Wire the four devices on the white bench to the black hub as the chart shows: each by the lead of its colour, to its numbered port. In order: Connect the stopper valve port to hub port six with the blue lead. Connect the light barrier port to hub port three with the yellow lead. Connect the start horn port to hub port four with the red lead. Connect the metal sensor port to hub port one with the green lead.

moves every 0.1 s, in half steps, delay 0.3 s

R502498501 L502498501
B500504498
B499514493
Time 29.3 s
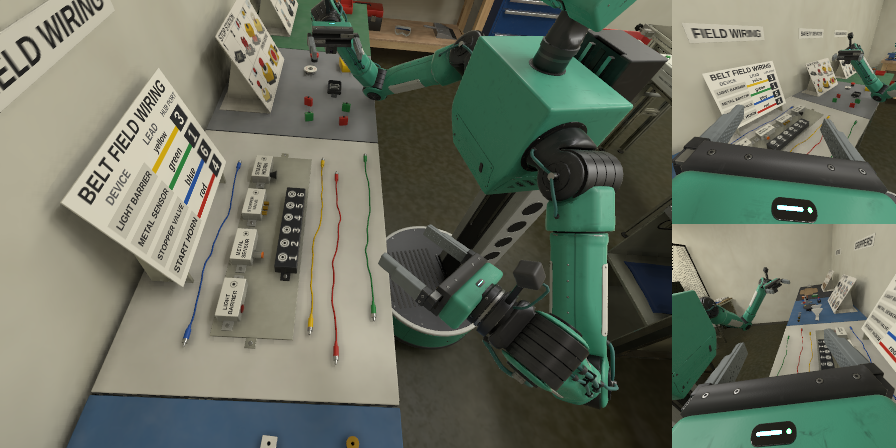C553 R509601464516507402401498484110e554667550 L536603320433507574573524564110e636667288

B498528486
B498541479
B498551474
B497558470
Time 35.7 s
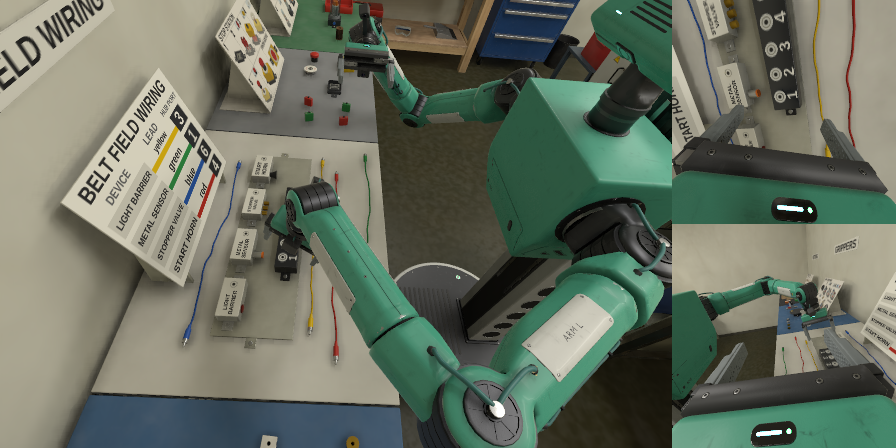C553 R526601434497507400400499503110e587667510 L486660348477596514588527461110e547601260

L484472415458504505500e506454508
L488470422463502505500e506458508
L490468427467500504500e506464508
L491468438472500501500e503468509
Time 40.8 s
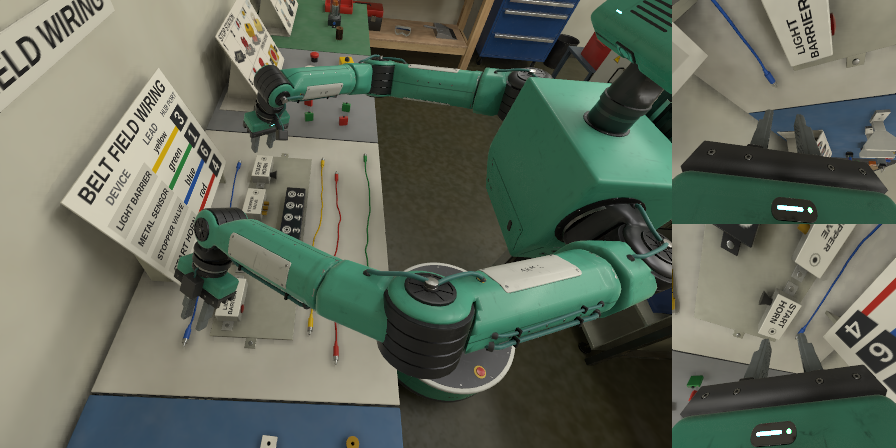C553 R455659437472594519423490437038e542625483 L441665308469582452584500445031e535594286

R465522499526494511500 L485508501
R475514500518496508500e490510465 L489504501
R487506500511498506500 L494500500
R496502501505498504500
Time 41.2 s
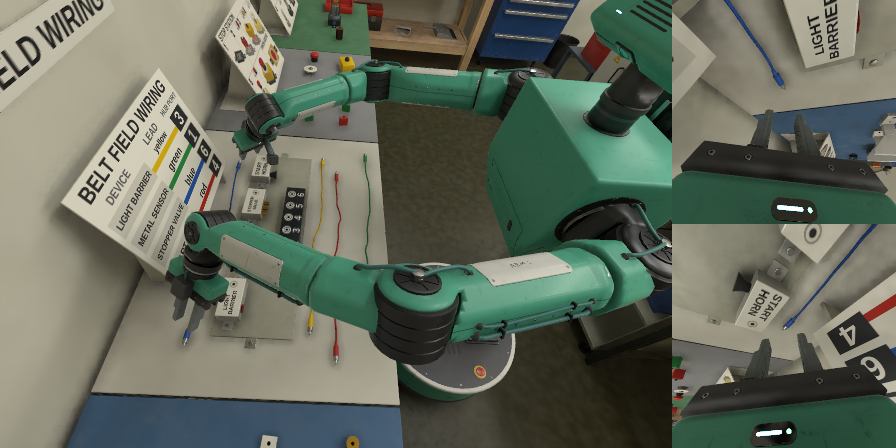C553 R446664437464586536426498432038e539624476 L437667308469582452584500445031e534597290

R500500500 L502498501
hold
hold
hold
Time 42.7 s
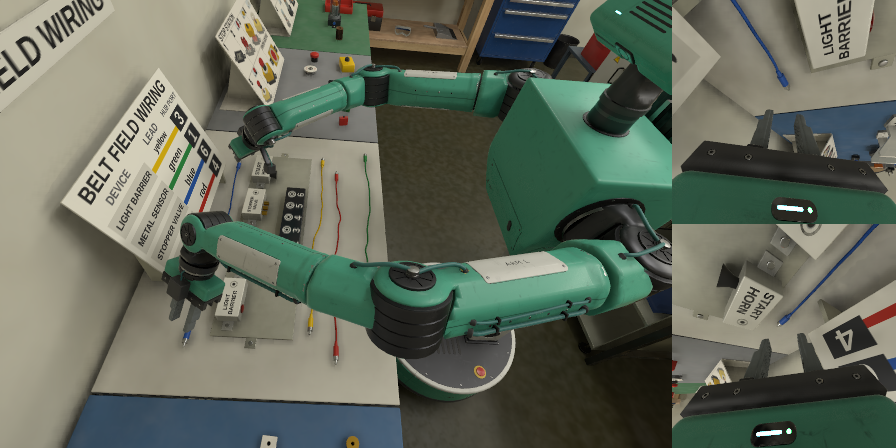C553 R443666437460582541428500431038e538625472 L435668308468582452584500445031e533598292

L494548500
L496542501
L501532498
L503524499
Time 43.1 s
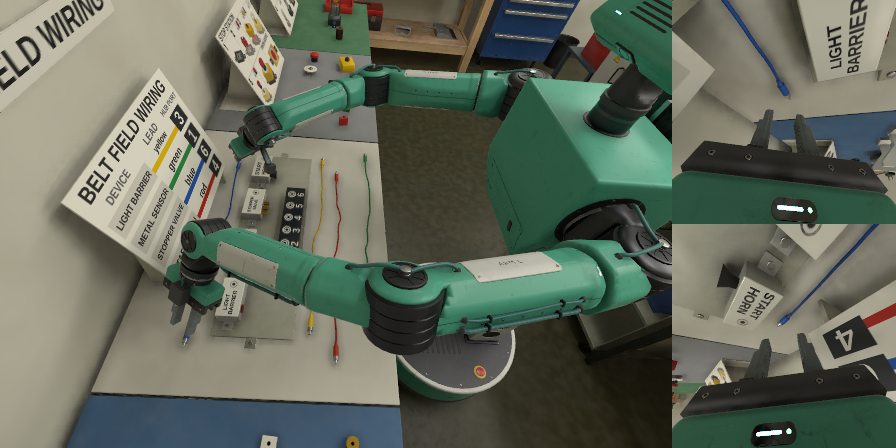C553 R444666437460582541428500431038e538625472 L434675308469582452584500446031e532603295

L503520499
L502518501
L502512501
L504506501
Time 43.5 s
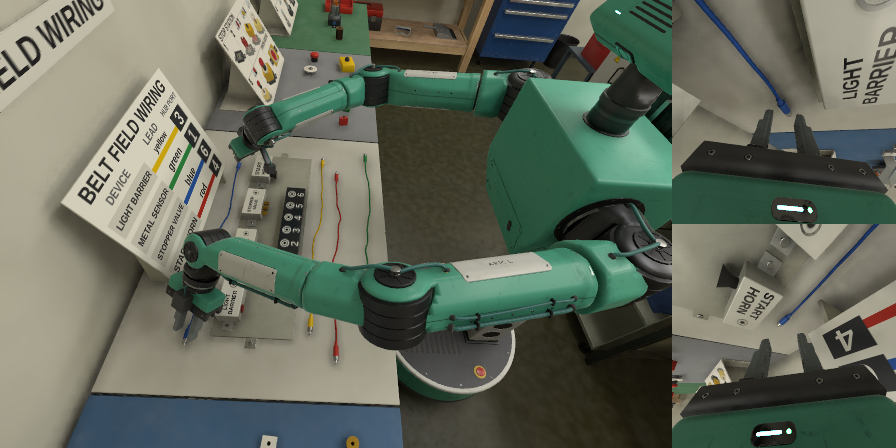C553 R443666437460582541428500431038e538625472 L433683308470582452585500447031e531608297

L504502499
hold
L503500499500498500500
hold
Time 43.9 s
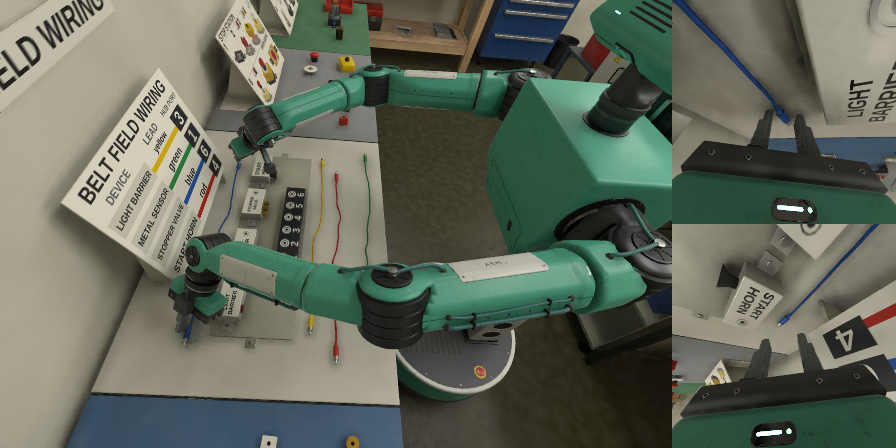C553 R443666437460582541428500431038e538625472 L433686308470582452585500447031e531610298

hold
L501500496
L500500494
hold
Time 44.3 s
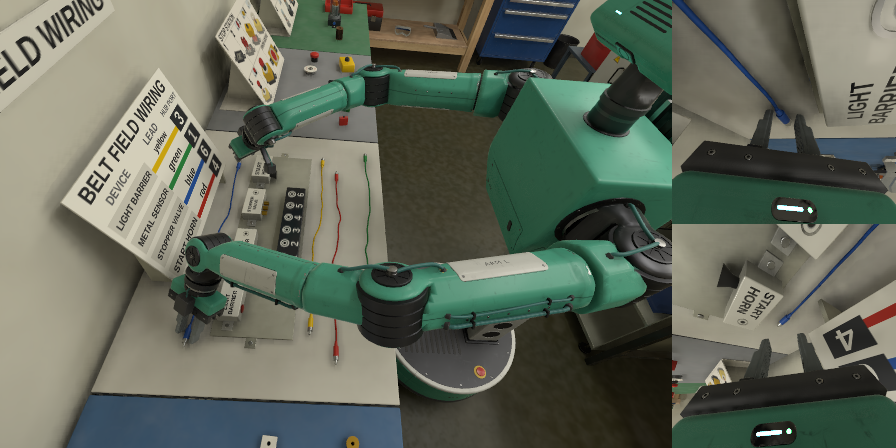C553 R444666437460582541428500431038e538625472 L433686308470582451585500447031e531611299

hold
L501500496499500502469
hold
hold
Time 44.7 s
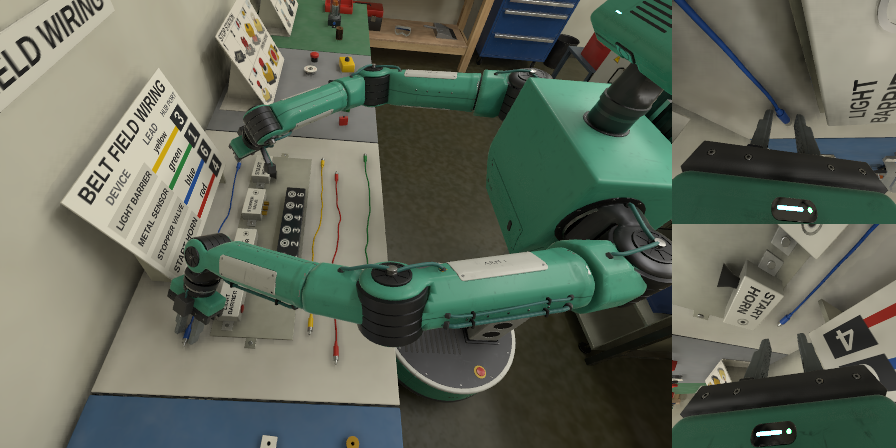C553 R444666438460582541428500431038e538625472 L433686308470582451585500447031e531611299

hold
hold
hold
L502498501
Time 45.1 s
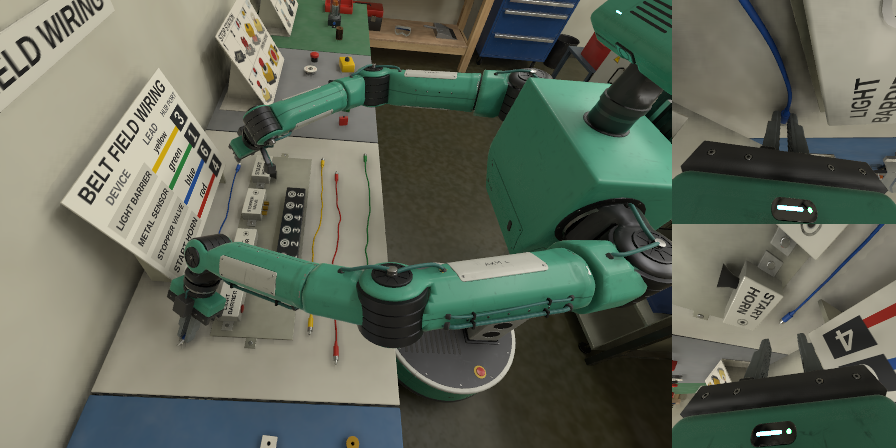C553 R444666437460582541428500431038e538625472 L433686307470582451585500448010e531611298

L502496507
L503494516
L504494514
hold
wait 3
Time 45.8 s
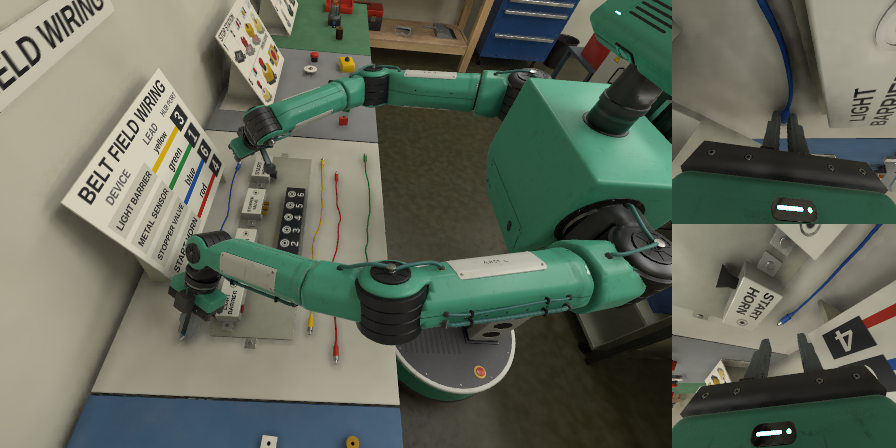C553 R443666437460582541428500431038e538625472 L433686309470582451585500447010e531611300

R499502502500502500500
R496508505502502501500
R493518508502502501500
R489528513501504503500
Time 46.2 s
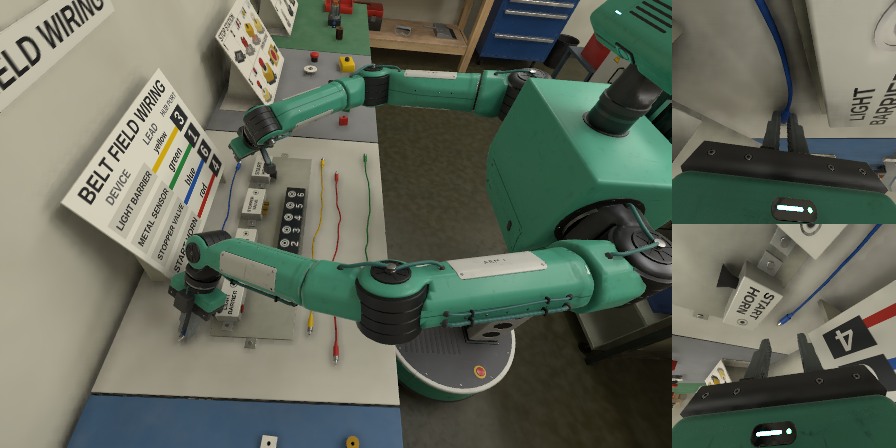C553 R443666437460582541428500431038e538625472 L433686309470582451585500447010e531611300

R487532515503506503500
R486532516503504503500
R487530515503504503500
R489528515503504503500
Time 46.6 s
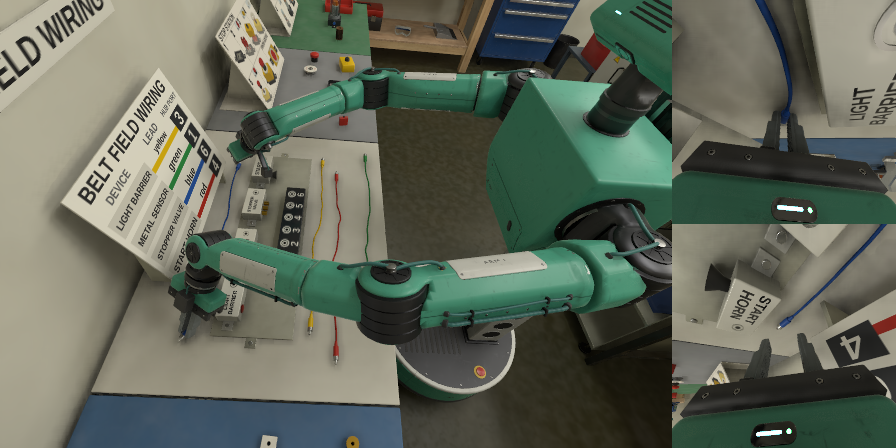C553 R441671440461581544426500433038e537626471 L433686309470582451585500447010e531611300

R492522510
R496512507501502503500
R499504502
hold
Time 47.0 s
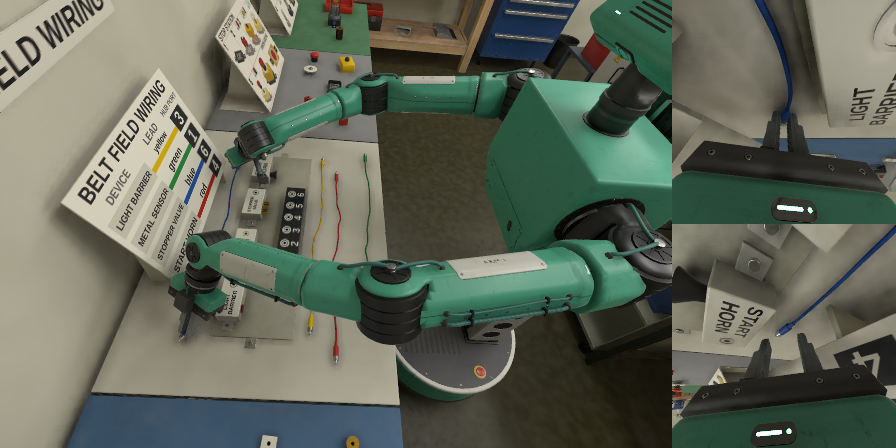C553 R438678443461579547424501435038e537629468 L433686309470582451585500447010e531611300

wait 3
R501500503
R498504506
R498508506
R498508506
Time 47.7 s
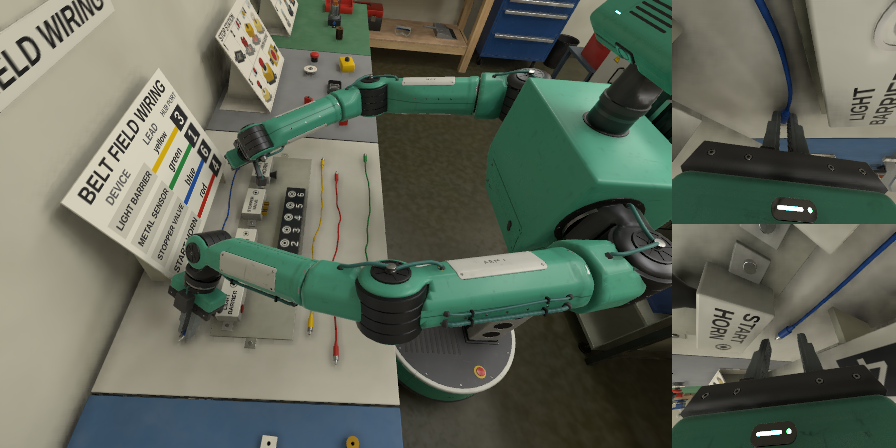C553 R437679443460579547424500435038e537630467 L433686309470582451585500447010e531611300

R498506506
R498506506
R499508504
R498508506
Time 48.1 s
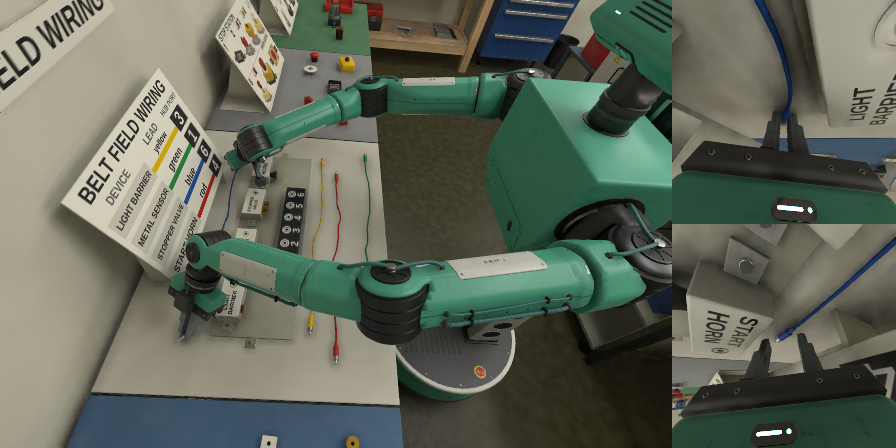C553 R436681444460579547424500436038e537630467 L433686309470582451585500447010e531611300

R498508506
R498506506
R498506506
R498506506
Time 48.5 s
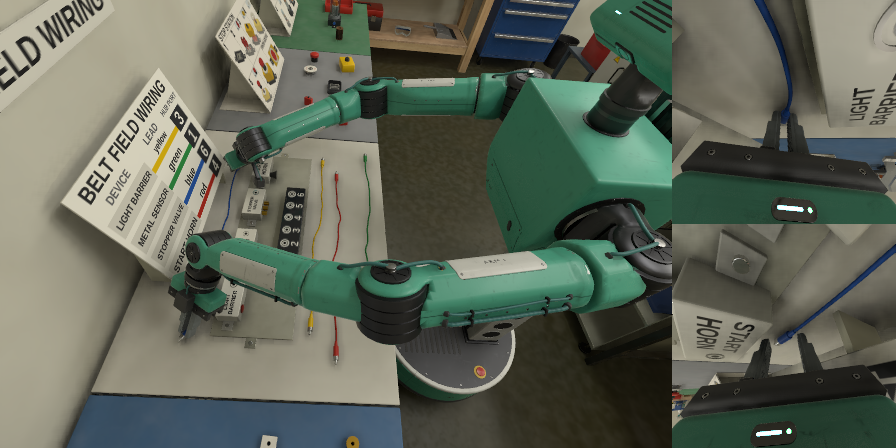C553 R435683446460579547424500436038e537631466 L433686309470582451585500447010e531611300

R501508503
R502498501
hold
hold
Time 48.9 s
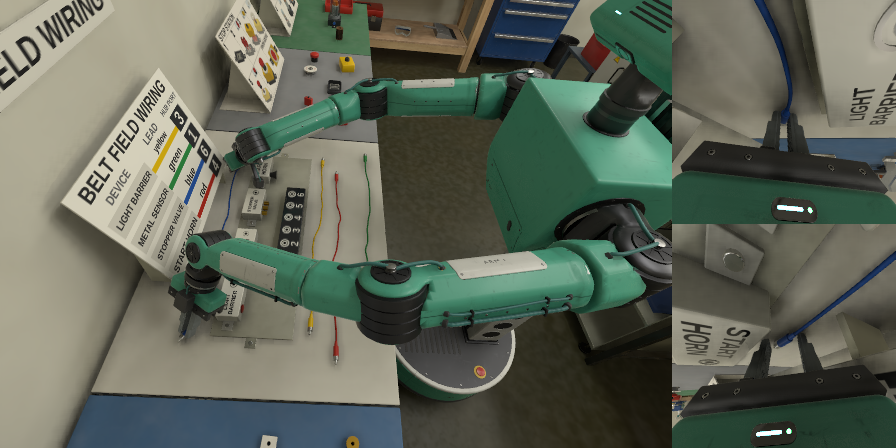C553 R434684447460579547424500435038e537632466 L433686309470582451585500447010e531611300

hold
hold
hold
R504498499
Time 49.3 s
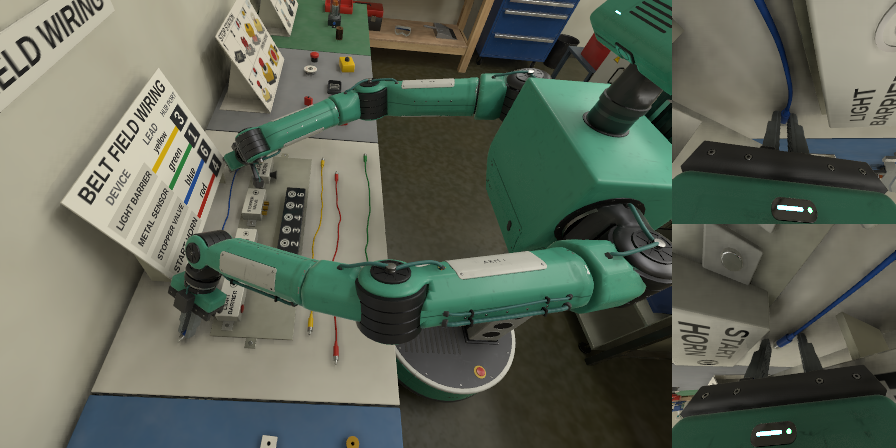C553 R434684447460579547424500435038e537632466 L433686309470582451585500447010e531611300

R507498498
hold
R505498497
hold
R503498499500500500462
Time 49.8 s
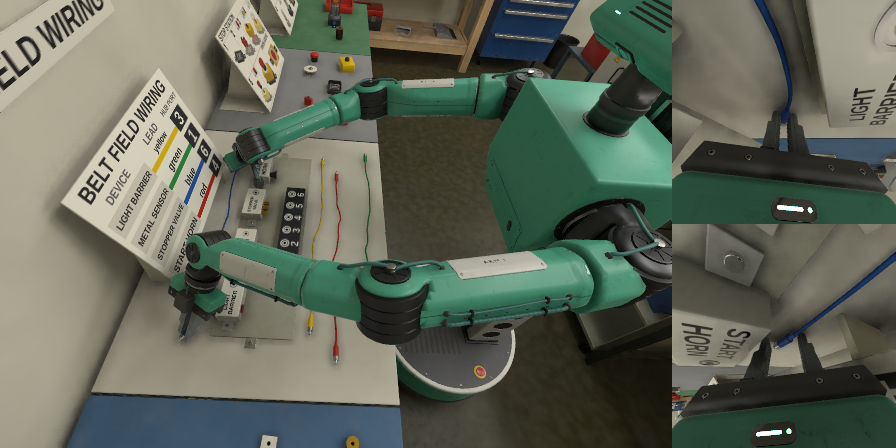C553 R435684447460578547424500436038e537632466 L433686309470582451585500447010e531611300

hold
hold
hold
hold
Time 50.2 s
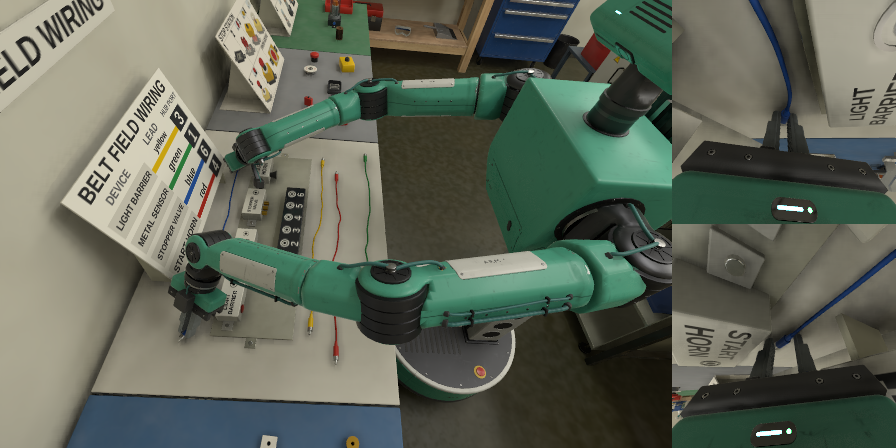C553 R435684446460578547423500436018e537632466 L433686309470582451585500447010e531611300

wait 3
R504488501 L504490499
R506476500 L506480502
R508456496 L508464503
R509438492 L511448506
R514422490500502500500 L512434508
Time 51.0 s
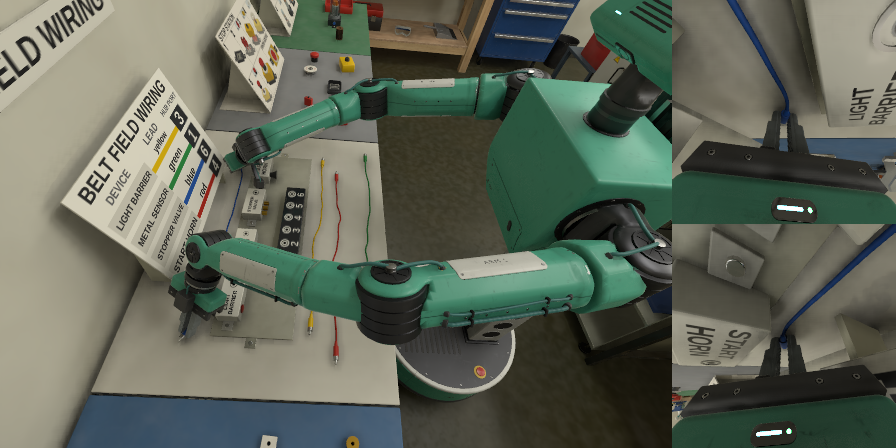C553 R435683446460579547423500436011e537631466 L433685310470582451585500447010e531609299

R518420489498504499500 L513430511
R524432491494510500500 L515434513503498499500
R530450491489516501500 L516442516506494500500
R539468490485522501500 L520458523511490499500
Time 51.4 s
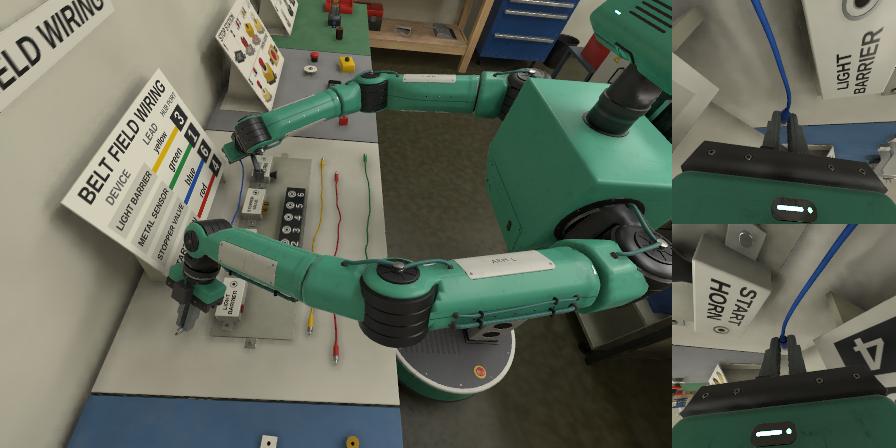C553 R436672445460579547423500436011e537626468 L434675311469582451585500447010e531604296

R545480492482528503500 L522472528515486499500
R549488493478530503500 L524480535520482498500
R549490493478532503500 L526486536523480499500
R549490491479532501500e507520511 L527488538523480499500
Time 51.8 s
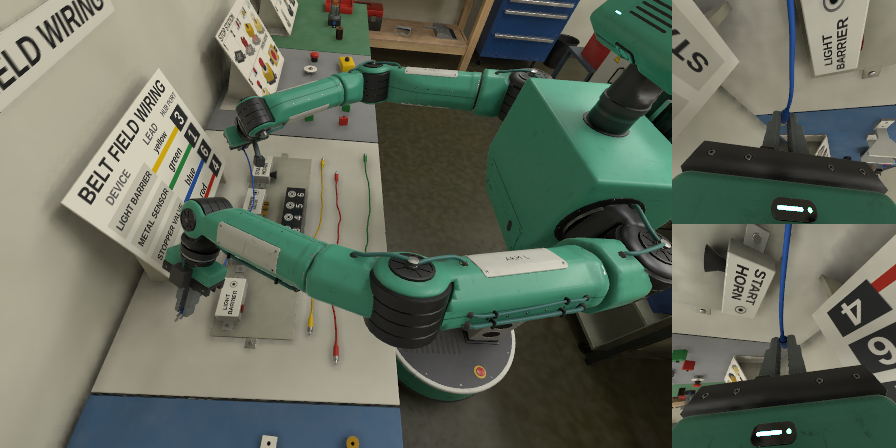C553 R442661442465582545417495445011e537622472 L437664314471584453587502451010e532597294

R547488490480530502500e506512513 L526488536524480497500
R547490490480532504500e508496521 L525488538524480497500
R547488492478532503500e509496524 L525490538523480499500
R549488491479532501500e510490527 L527490538523478499500
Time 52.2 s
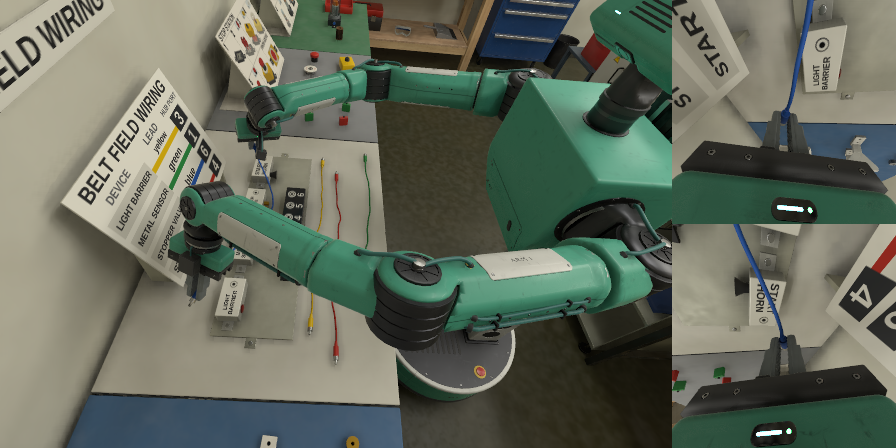C553 R453659440473589538406485469011e539625478 L443660323479591465594509466010e533595293

R547490490479530501500e510482528 L527488538524480497500
R545488490478530503500e511480531 L525488538524480497500
R545488490478532503500e513480532 L525488538523480499500
R547488490479532501500e513486530 L525488540523480499500
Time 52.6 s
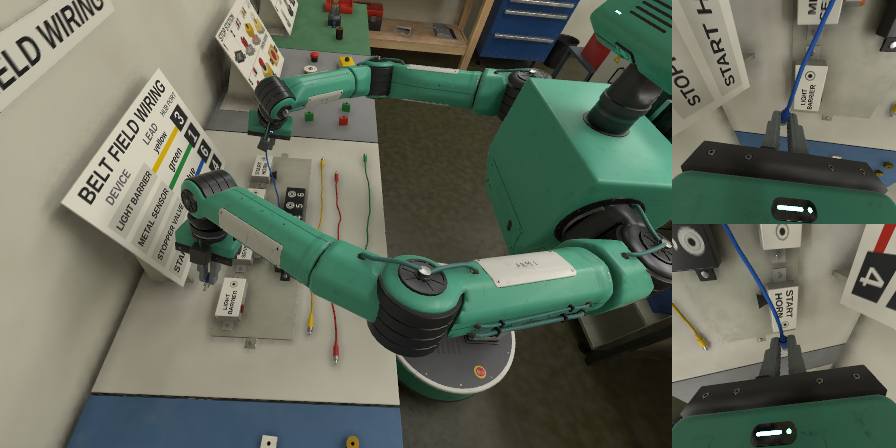C553 R462657438478593530402480491011e541623483 L447659330484596477597512481011e534595291

R546488488479530501500e516498528 L525486540524480497500
R545488490478530503500 L525488538524480497500
R545488490478532503500 L525486538523480499500
R545488490478532503500 L525486538523480499500
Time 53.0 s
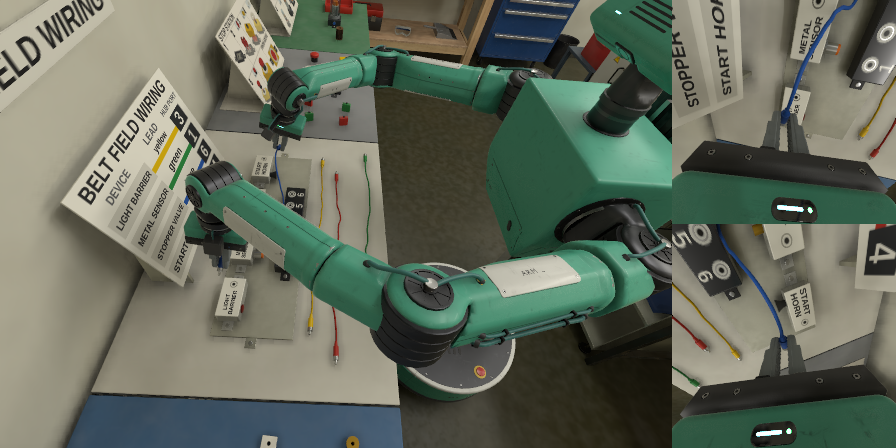C553 R473655436482597518404479521011e545619492 L453656339488599493599512499011e535595287

R545488490480532504500 L523486539524480497500
R545488490480530502500 L524486537524480497500
R544490489479530501500 L523486539523480499500
R544488489478532503500 L523486539523480499500
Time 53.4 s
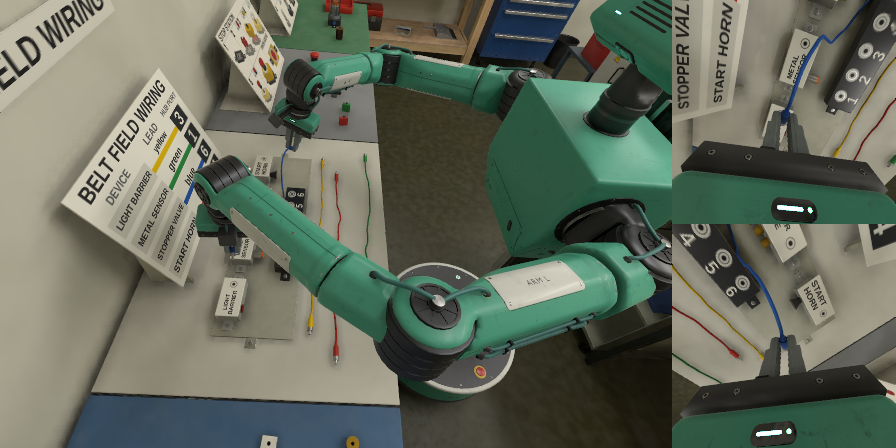C553 R481653433483598508411481542011e549622497 L457654346489599506598510514011e536596284

R545488490478532503500 L523486539523480499500
R544486489478530503500 L520488542525484500500
R542488488478528503500 L515490545527488502500
R533490488479524508500 L507494549527492507500
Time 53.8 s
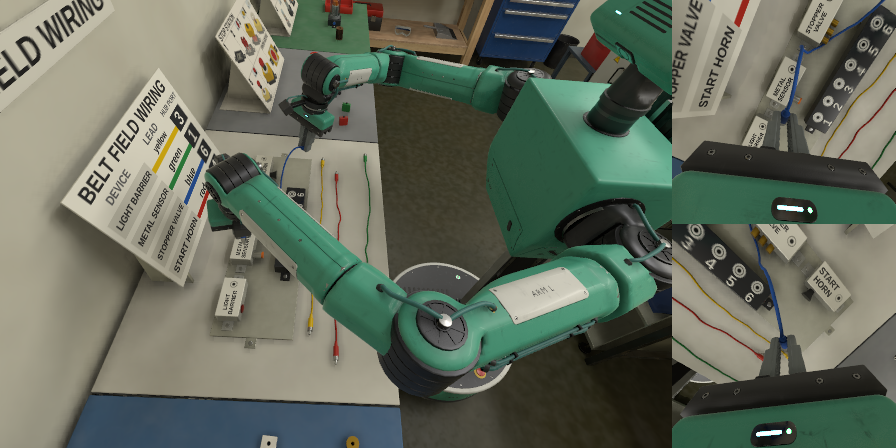C553 R490651431481598496424488564011e554625503 L461651355488597521595505530011e537597280

R525494487479520512500 L504496552528496511500e500524494
R513494485477512520500 L503498554528500511500e502524494
R503496484477506526500e535540522 L501498553529500514500
R497500482477502530500 L501500555529500514500
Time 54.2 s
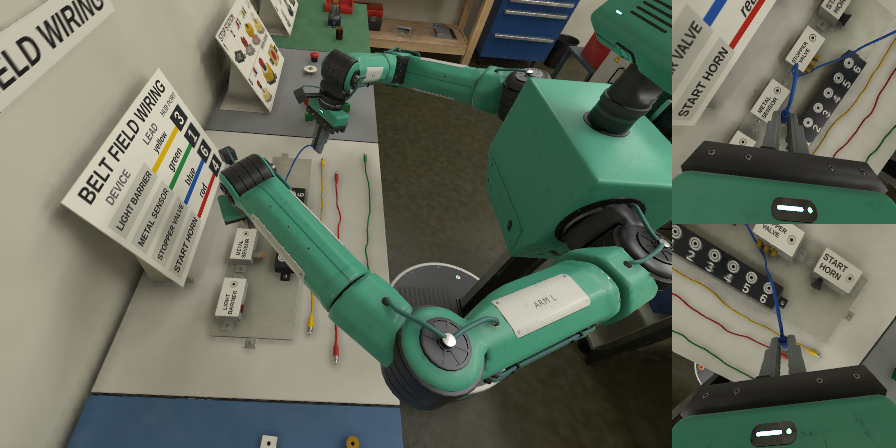C553 R499649428476596485439497579011e559629508 L464649364484591537592500540011e538601277

R496498482479500531500 L499496554529500514500
R496498482479500531500 L501498555530500512500
R496496482479500533500 L501496553529500514500
R495496484480500529500 L501496549525500513500
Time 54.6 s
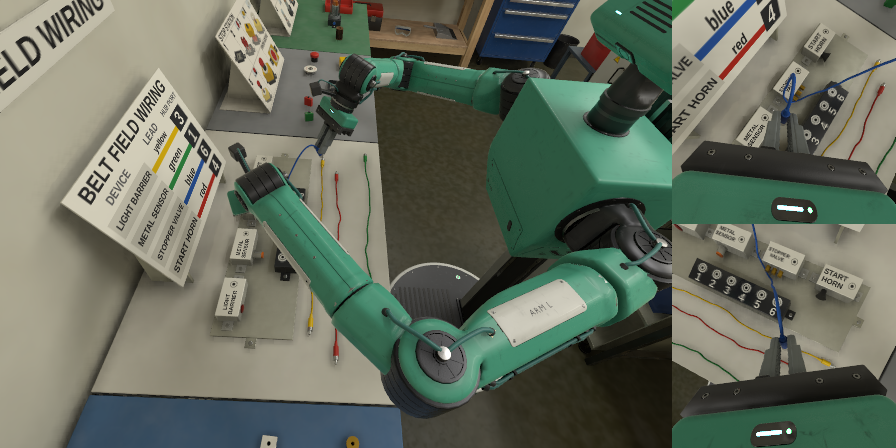C553 R500649425458587472445500583011e567635513 L464649376476580555591500540011e538606275

R496498486483500526500 L501498540522500509500
R497498491487500519500 L501496528516500508500
R500498494492500510500 L501498515511500506500
R501498496496500505500 L504498508
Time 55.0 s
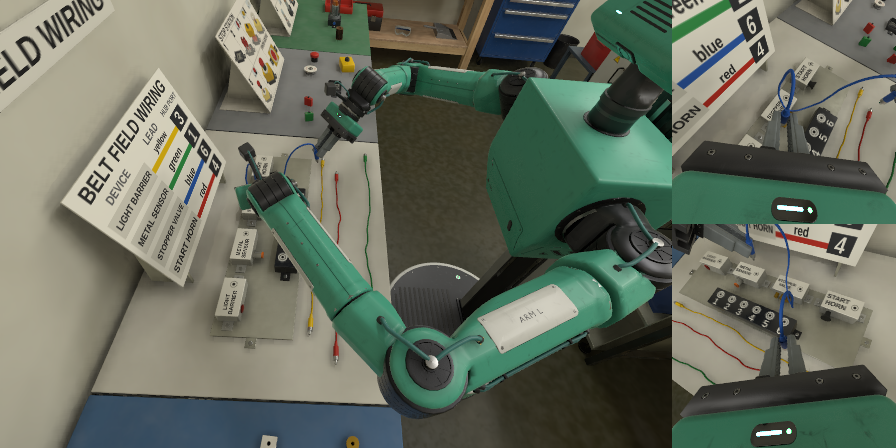C553 R498648421441570460444500583011e575641518 L464649387469565570591500540011e538614276

hold
R503498499 L503496499
hold
hold
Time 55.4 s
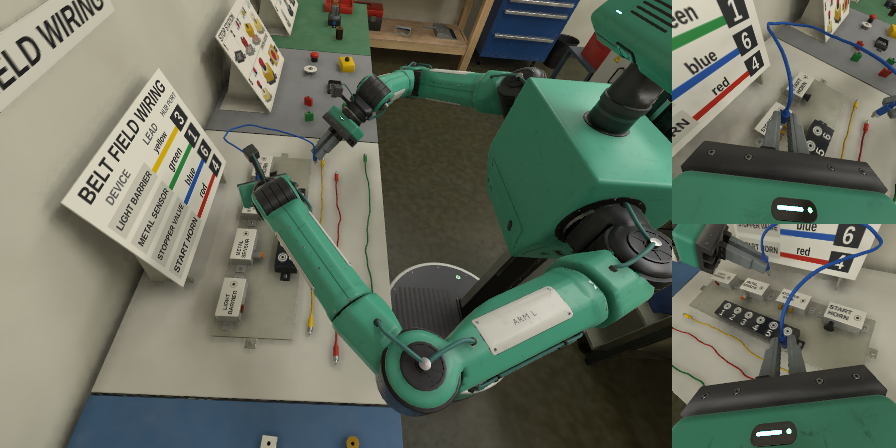C553 R498648420435562456444500583011e579644519 L464649392467557575591500540011e538618276

hold
hold
hold
hold
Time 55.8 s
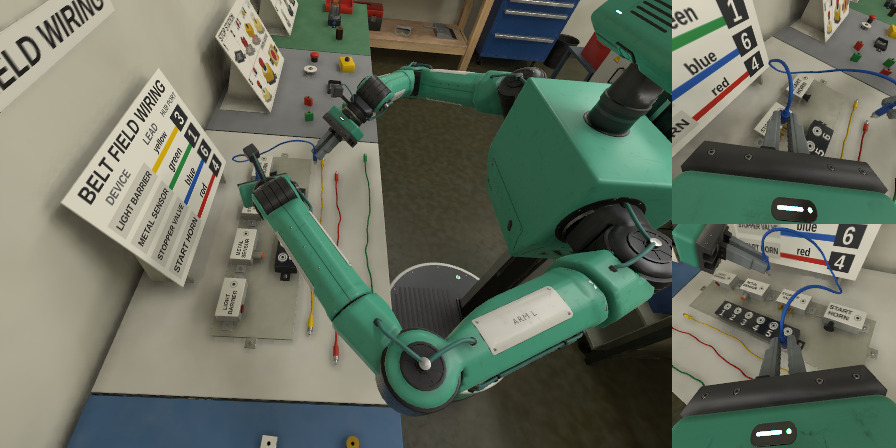C553 R498648420435561456444500583011e579644519 L464649392467558575591500540011e538617276

hold
hold
hold
hold
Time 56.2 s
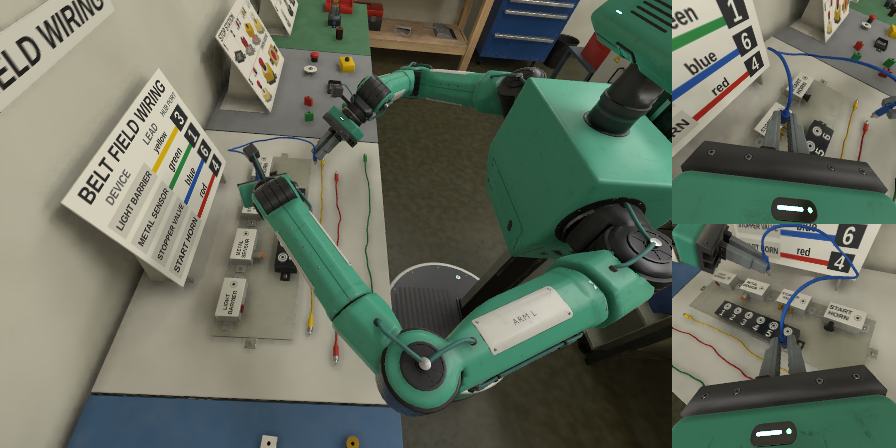C553 R498648420435562456444500583011e579644519 L464649392467558575591500540011e538617276

hold
hold
hold
hold
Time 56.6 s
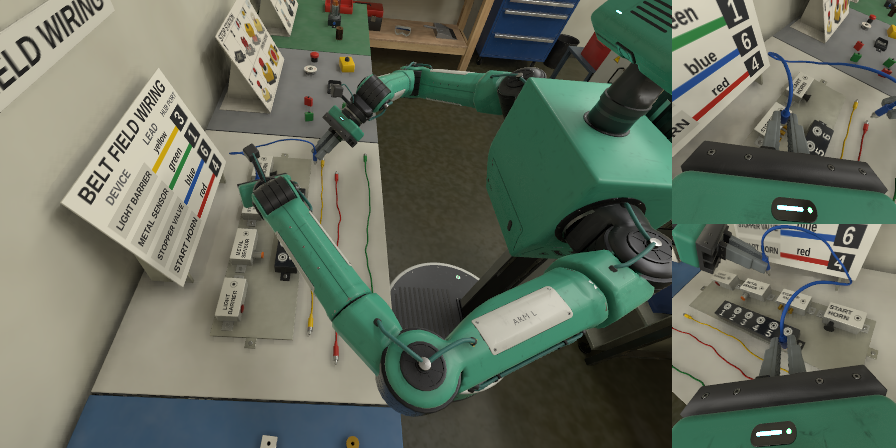C553 R498648420435562456444500583011e579644519 L464649392467558575591500540011e538617276

hold
hold
hold
R492508491 L497508508
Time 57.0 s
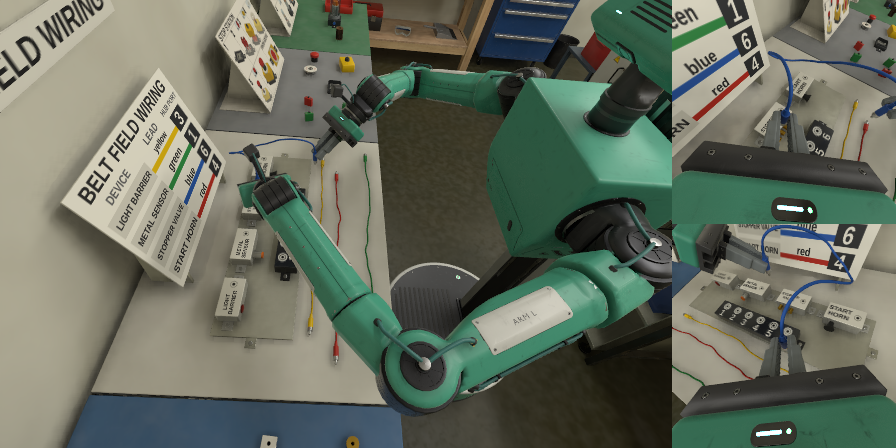C553 R498648420435562456444500583011e579644519 L464649392467558575591500540011e538617276

R480522483 L493520521
R463542473 L484542541
R451554465499502502500 L478556554
R449556464 L477560558499500502500
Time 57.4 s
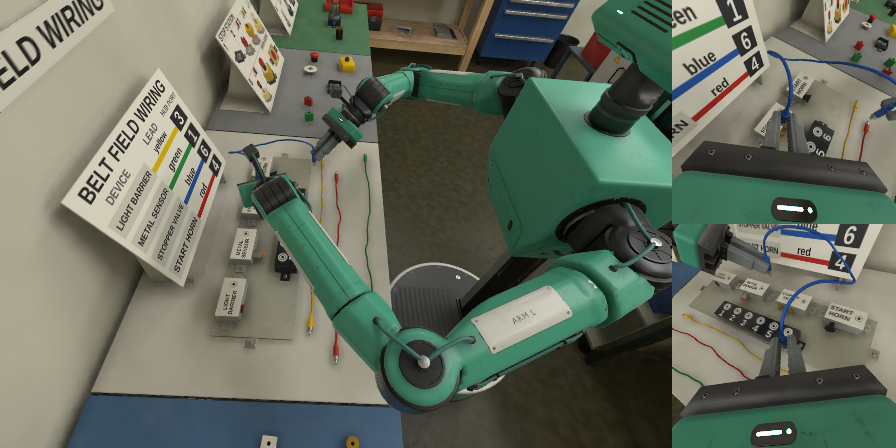C553 R497650419435562456444500583011e578645518 L463650393467557575592500540011e538618277

R454552466499500502500 L479554552
R468540477 L487542538
R482532484499500502500 L495532522
R492526491 L497526508
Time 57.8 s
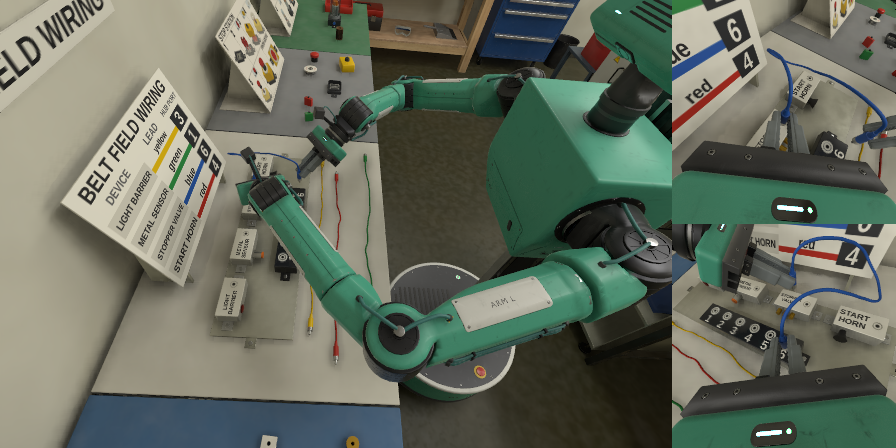C553 R486661413434561456445500583011e573652511 L458662404467558575592500540011e535624288

R499524496 L499524502
R501522498 L502522501
R503518499 L504520499
R503524497 L503518499
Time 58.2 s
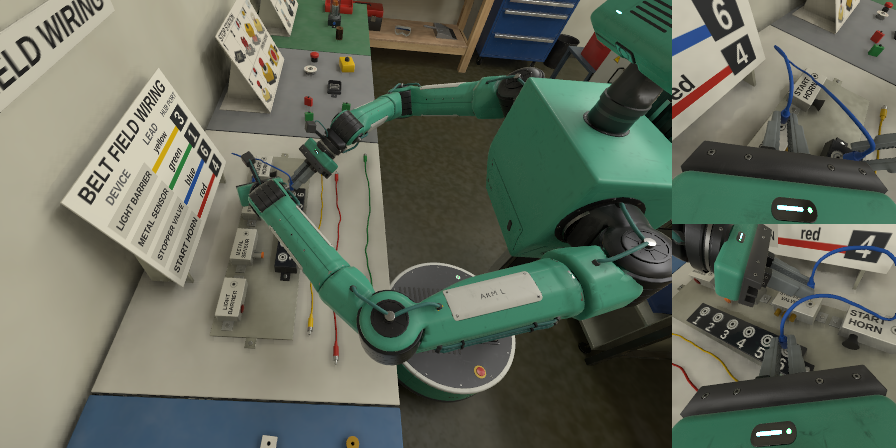C553 R482669410434561456445500583011e572657506 L456670409467557575592500540011e534630296

R503526499 L503520499
R503528499 L503522499
R501526498 L503522499
hold
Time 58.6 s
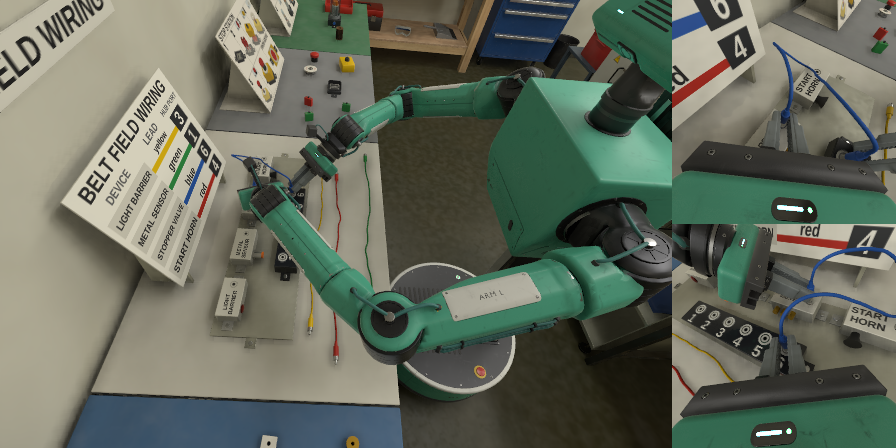C553 R482671410432559456445499583011e573659506 L456672409466556575591501541011e534632296

L503520499
hold
hold
R501510496e491492497 L503502499
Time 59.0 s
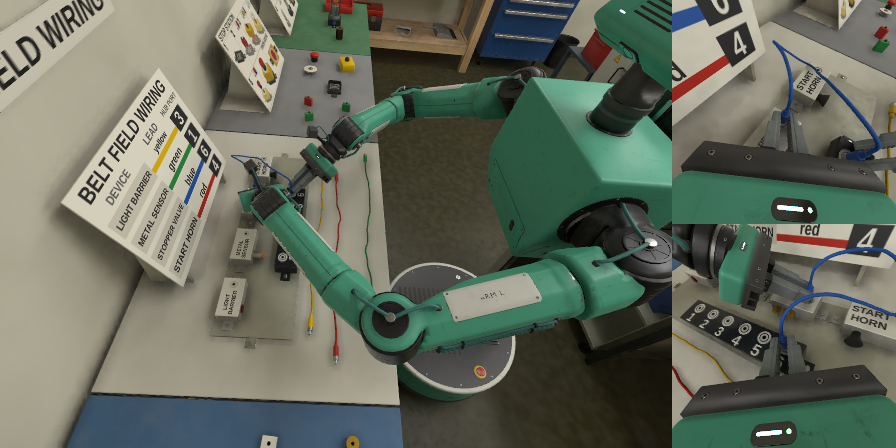C553 R482671410432558455445499583011e574659506 L456674409466556576591501541011e534633297

R501498496 L503494499
R503494497 L503492499
hold
hold
hold
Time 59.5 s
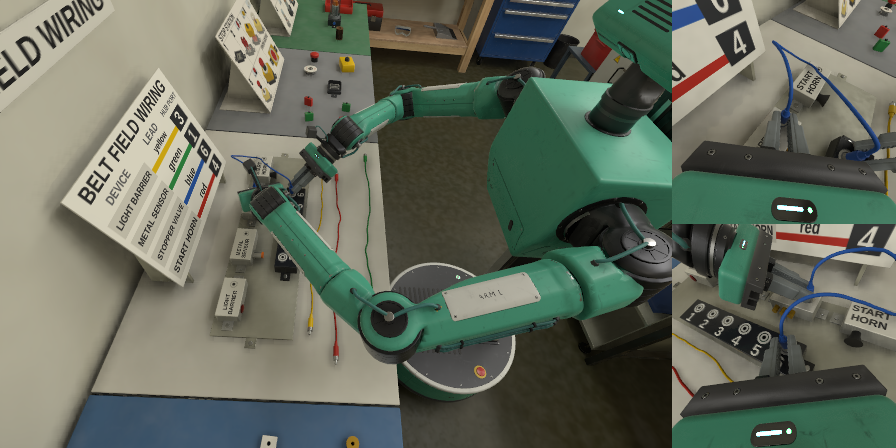C553 R482671410433560456445500583011e573658506 L456674409467557575592500540011e534632297

L504496499
hold
hold
L505496497500500500500
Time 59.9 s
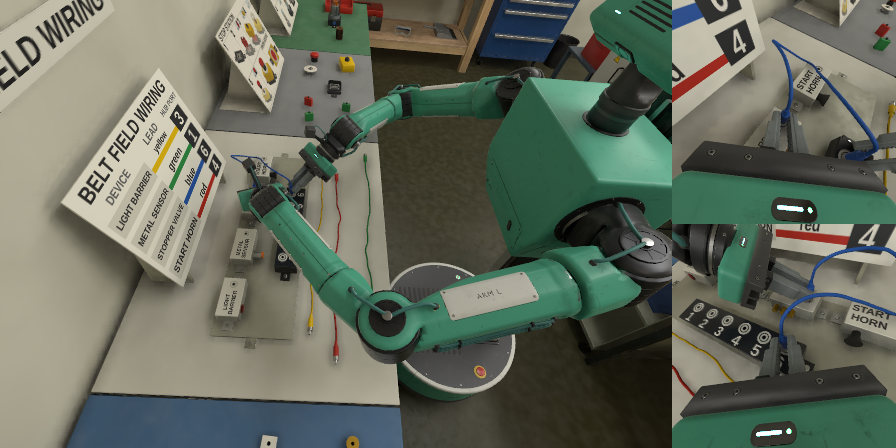C553 R481671410434561456445500583011e572657506 L456674409467558575592500540011e534631297

R503494497499500502510 L504496499500500500510
hold
hold
L501500496
L501500496
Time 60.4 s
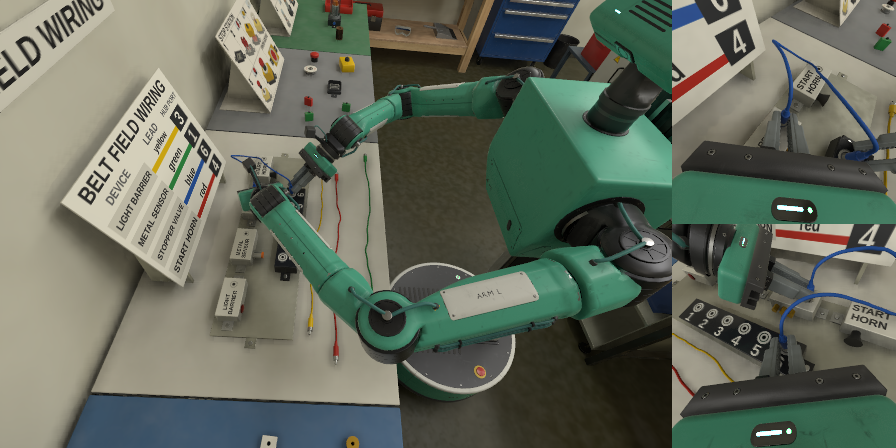C553 R481671410434561456445500583012e572657506 L456674409467558574591500540017e534631296

R507496504 L505494491
R516488509 L509484484
R528474518501500498500 L516472470
R538464525503498499505 L523464457500502500505
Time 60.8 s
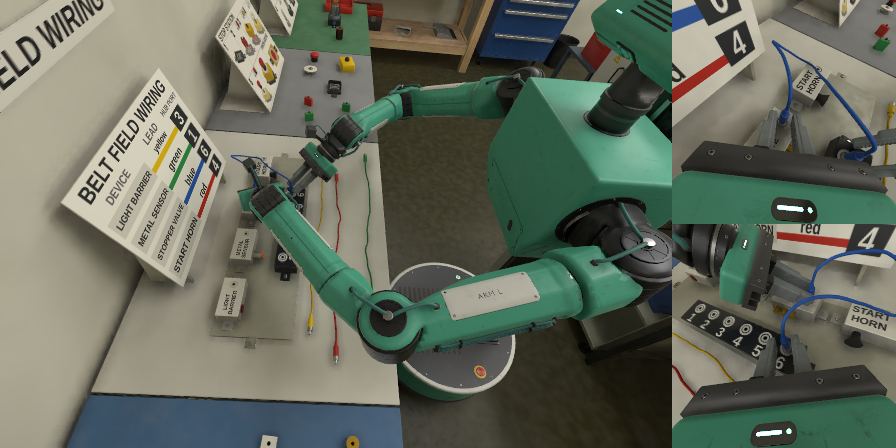C553 R482671410433560456445500583021e572657506 L456673409467558575592500540021e534631297

R542464531508496496500 L527466444494502500500
R540472532515492494500 L531472439486504498500
R529486528522488490500 L532484441478506497500
R518498523530486487500 L531496443472508497500
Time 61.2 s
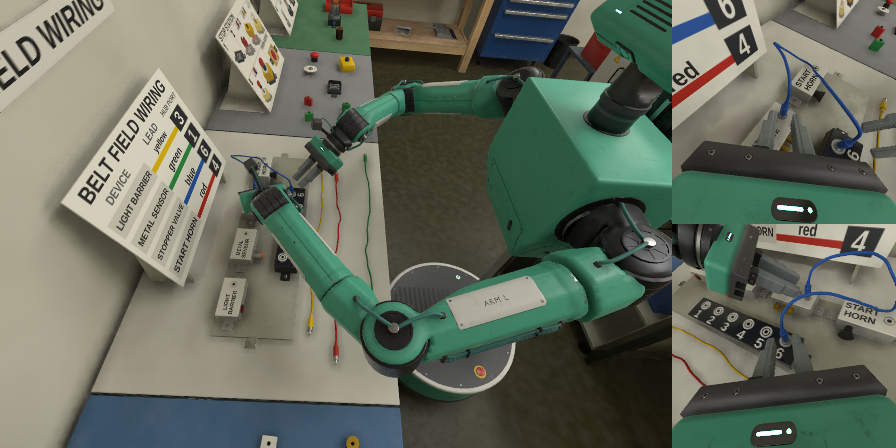C553 R487666413434561456444500583026e575655510 L459669403467558575592500540026e535628289

R512504521532484485500 L531504445466510495500
R512504521532482485500 L531504445464510494500
R511506525532484485500 L531504445463510496500
R513504525532484485500 L529504444465510497500
